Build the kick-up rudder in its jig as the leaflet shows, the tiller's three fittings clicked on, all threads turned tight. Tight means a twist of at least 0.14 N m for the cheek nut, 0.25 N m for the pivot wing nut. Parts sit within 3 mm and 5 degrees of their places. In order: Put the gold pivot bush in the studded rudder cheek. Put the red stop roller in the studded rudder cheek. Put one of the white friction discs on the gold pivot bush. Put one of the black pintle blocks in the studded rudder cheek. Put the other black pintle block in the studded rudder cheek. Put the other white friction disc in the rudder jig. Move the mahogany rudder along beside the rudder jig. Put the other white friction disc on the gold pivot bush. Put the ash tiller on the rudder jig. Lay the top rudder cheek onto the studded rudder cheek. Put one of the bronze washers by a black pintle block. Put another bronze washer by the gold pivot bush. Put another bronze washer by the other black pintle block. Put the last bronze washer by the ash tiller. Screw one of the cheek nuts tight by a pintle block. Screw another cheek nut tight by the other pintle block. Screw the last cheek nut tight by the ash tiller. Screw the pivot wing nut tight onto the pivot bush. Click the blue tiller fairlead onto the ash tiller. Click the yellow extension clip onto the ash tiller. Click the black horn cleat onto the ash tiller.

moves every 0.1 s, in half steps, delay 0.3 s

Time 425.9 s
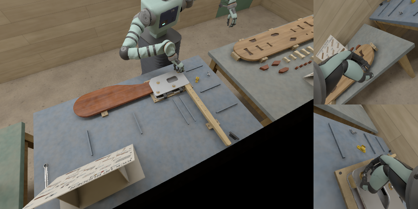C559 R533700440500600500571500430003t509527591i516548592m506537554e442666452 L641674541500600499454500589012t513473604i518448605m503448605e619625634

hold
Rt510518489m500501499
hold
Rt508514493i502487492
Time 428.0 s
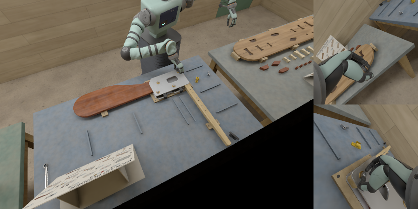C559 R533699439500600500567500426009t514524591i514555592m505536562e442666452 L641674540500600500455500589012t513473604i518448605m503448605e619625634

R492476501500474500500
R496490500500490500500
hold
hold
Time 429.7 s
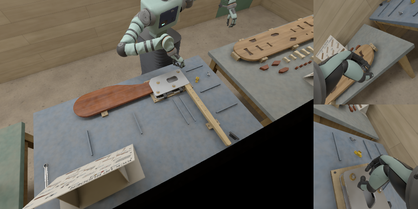C559 R530687438499600499585500447008t515524591i514555592m505536562e436659449 L640675539500600499454501589012t513473604i518448605m503448605e616625631

B510449501
B511443501
B513439501
B514436501
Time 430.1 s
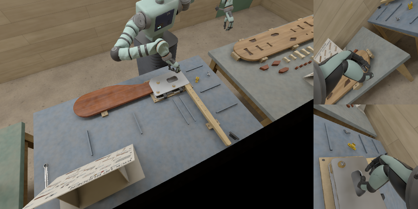C559 R519688424500600500585500447008t515524591i514555592m505536562e424659434 L628674525500600499454501589012t513473604i518448605m503448605e604625617

B513435501
B513435501
B513436501
B513438502
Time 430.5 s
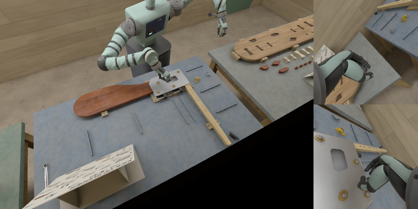C559 R502688402500600500585500447008t515524591i514555592m505536562e406659412 L611674504500600500454500589012t513473604i518448605m503448605e585625595

B512442502
B511448501
B509454501
B507461501
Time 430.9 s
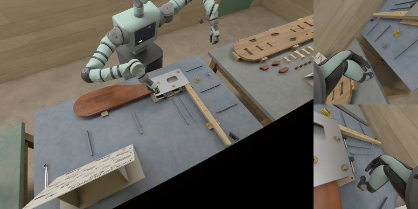C559 R484688380500600500585500448008t515524591i514555592m505536562e389658390 L592674482500600500453500588012t513473604i518448605m503448605e567624574

B506470500
B505479500
B503489500
hold
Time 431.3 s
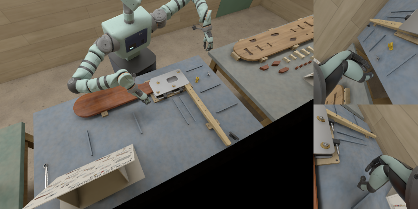C559 R471688365500600500585500448008t515524591i514555592m505536562e378658376 L579674467500600500453500588012t513473604i518448605m503448605e556624561

hold
hold
hold
hold
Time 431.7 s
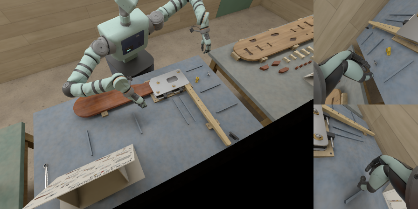C559 R469688361500600500585500448008t515524591i514555592m505536562e376658373 L577674464500600500453500588012t513473604i518448605m503448605e554624558

hold
hold
hold
L506512489500478500500t500503500i500497500m500496500
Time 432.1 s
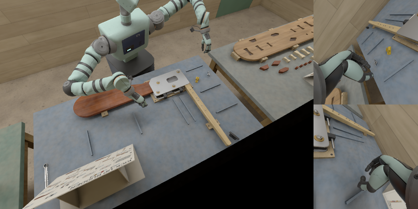C559 R469688362500600500585500448008t515524591i514555592m505536562e376659373 L577674464500600500453500588012t513473604i518448605m503448605e554625558

L510528474500454500500t500509500i500491500m500491500
L512534464500444500500i500491500m500491500
L513534461499444498500i500493500
L512532464499444498500
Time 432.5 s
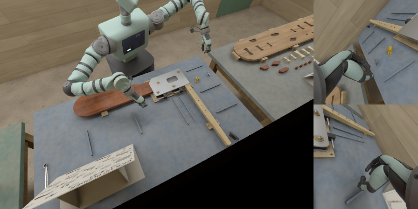C559 R469688362500600500585500448008t515524591i514555592m505536562e376659373 L579678462500600500439500579018t513476604i518446605m503445605e557626554

L513532466499442498500
L513534466499442498500
L513534466499444498500
L513534466502444499500
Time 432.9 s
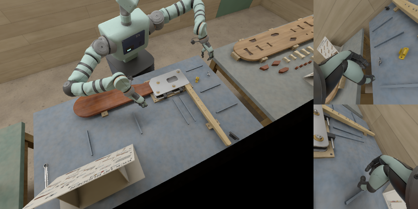C559 R469688362500600500585500448008t515524591i514555592m505536562e376658373 L582685454499600500414500551030t513482604i518439605m503439605e565633539

L510534465502444499500e510518407
L511532466501446497500e504514412
L511528471499452498500e499514421
L505516482499470498500
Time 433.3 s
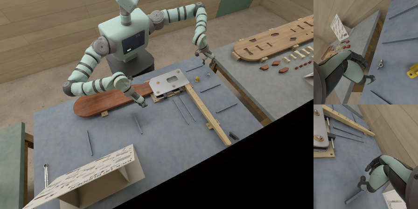C559 R469688362500600500585500448008t515524591i514555592m505536562e376658373 L585693447499600500401499510031t513482604i518439605m503439605e569638521

L500504496
hold
L499496503500500500500
hold
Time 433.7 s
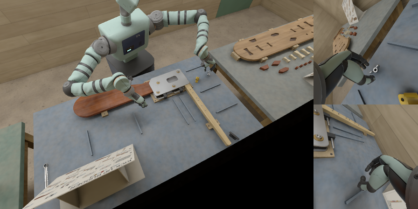C559 R469688361500600500585500448008t515524591i514555592m505536562e376658373 L588698441500600500402500481031t513482604i518439605m503439605e569640511

hold
hold
hold
hold
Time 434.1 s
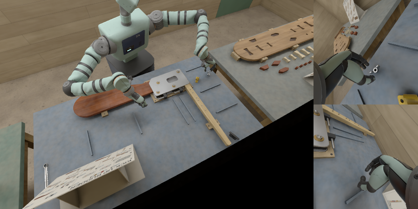C559 R469688362500600500585500448008t515524591i514555592m505536562e376659373 L588698441500600500402500481031t513482604i518439605m503439605e569640510

L496496502
hold
hold
hold
L511508499
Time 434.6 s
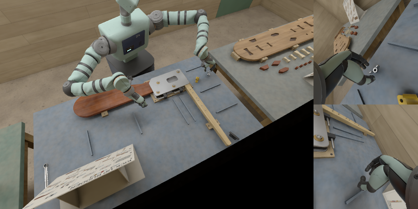C559 R469688362500600500585500448008t515524591i514555592m505536562e376658373 L587698441500600500402500481031t513482604i518439605m503439605e569640510

L519520498
L514528498500502500500
L511528499
L503524501
L498518501
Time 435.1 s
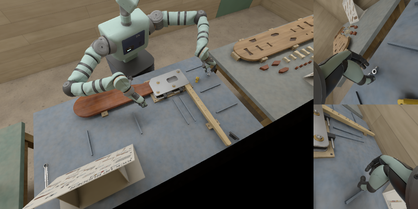C559 R469688362500600500585500448008t515524591i514555592m505536562e376659373 L590702440500600500402500481031t513482604i518439605m503439605e569642510

L499514503
L499512503
L498506501
hold
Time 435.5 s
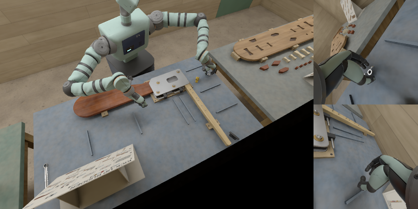C559 R469688362500600500585500448008t515524591i514555592m505536562e376658373 L591707440500600500402500482031t513482604i518439605m503439605e570645509

hold
Lt500496500i500505500m500504500
hold
Lm500504500
Lt500497501i500506500m500504501
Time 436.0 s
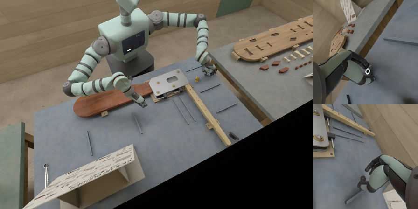C559 R469688362500600500585500448008t515524591i514555592m505536562e376659373 L591709440500600500402500482030t513482604i518439605m503439605e569646509

Lt500497501i500506500m500504501
Lt500497500i500506500m500505500
Lt500495500i500507500m500506500
Lt500494500i500506500m500506500
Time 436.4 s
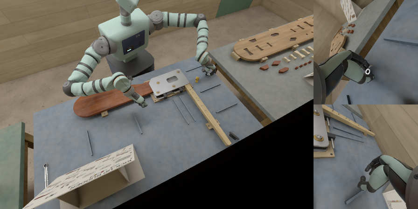C559 R469688362500600500585500448008t515524591i514555592m505536562e376659373 L591709440500600500402500482021t513478605i518444606m503445606e570646509

Li500507500m500505500
Lt500500499i500508499m500502499
Li500508499m500501499
Lt500494498i500504498m500503498
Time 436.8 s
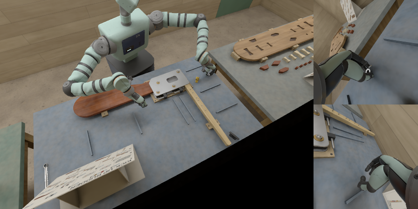C559 R469688362500600500585500448008t515524591i514555592m505536562e376659373 L591709440500600500402500482011t513474605i518450606m503450606e569646509

Lt501488497i499505498m500504499
Lt501484496i499506497m500505499
L499496503
L499488503t501488497i499507497m501505498
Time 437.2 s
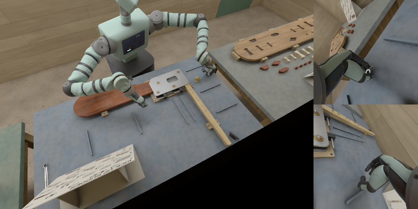C559 R469688362500600500585500448008t515524591i514555592m505536562e376659373 L591709440500600500402500482009t513474604i518453606m503451605e569646509

L499480503t500491498i499506498
L499476503t500493498i500504498
L496480502t500492498
L498488501i500504499
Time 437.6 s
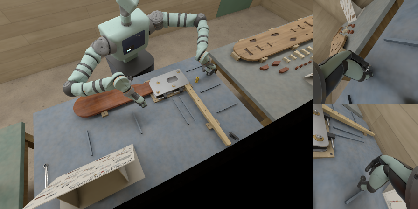C559 R469688362500600500585500448008t515524591i514555592m505536562e376659373 L591707440500600500402500482007t513472604i518453605m503450606e569645509

L499476503
L499444503
L498424501
L498424501
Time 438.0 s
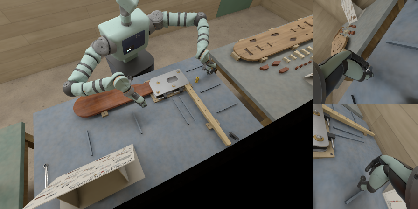C559 R469688362500600500585500448008t515524591i514555592m505536562e376659373 L591703440500600500402500482008t513472605i518453606m504451606e569643510

L498444501
L499474503
hold
hold
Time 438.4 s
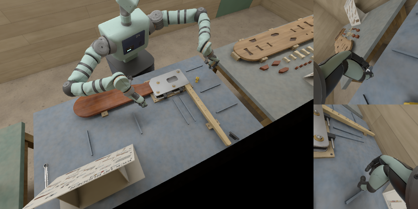C559 R469688362500600500585500448008t515524591i514555592m505536562e376658373 L591688440500600500402500482008t513472605i518454606m504451606e569636511

hold
L498496501 B500498501
B499492503
Li499503499m500506497 B498484505
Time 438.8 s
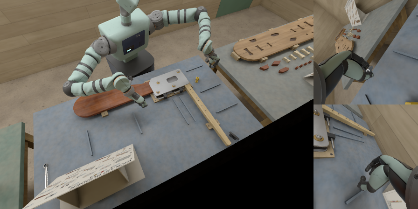C559 R469688362500600500585500448008t515524591i514555592m505536562e376659373 L591688440500600500402500482008t513472605i518454606m504451606e569635511

B497475508
B496466511
B496459513
B495453515
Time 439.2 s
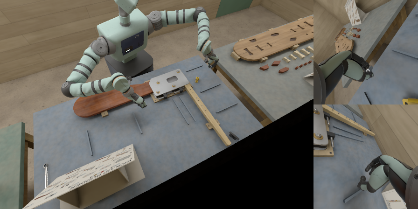C559 R466688359499600500586500449008t515524591i514555592m505536562e372658369 L587688439500600500402500480008t513473605i518453606m503451606e563635509

B494446517
B494441519
B494437521
B494434521
